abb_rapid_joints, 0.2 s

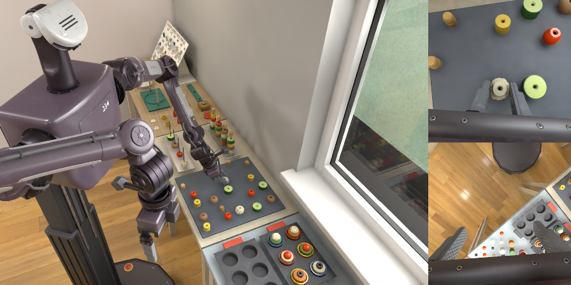R joints -25 136 44 125 -70 38 160, 389 -213 478, 0 0 -100, 0 100 0, 110. L joints 14 70 -71 95 -2 -36 -76, 387 413 32, 46 19 -87, 38 -92 0, 31. Torso joints 932. Base. Camera 636 -639 1166, -21 73 -65, 96 27 0
T_ROB_R: MoveAbsJ [-24.6,136.4,43.6,125.2,-69.7,37.8,159.7], vmax, fine, tool0;
T_ROB_R: g_MoveTo 110.0;
T_ROB_L: MoveAbsJ [13.5,69.9,-71.1,95.0,-2.4,-35.6,-76.0], vmax, fine, tool0;
T_ROB_L: g_MoveTo 30.8;
Set_torso [931.6];
Set_base [0.0,0.0,0.0];

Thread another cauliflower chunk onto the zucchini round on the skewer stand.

T_ROB_R: MoveAbsJ [-24.5,136.4,43.6,125.3,-69.7,37.8,159.8], vmax, fine, tool0;
T_ROB_L: MoveAbsJ [12.6,75.0,-70.5,100.7,-2.4,-36.5,-74.0], vmax, fine, tool0;
T_ROB_L: g_MoveTo 25.5;
Set_base [0.0,-0.1,0.0];
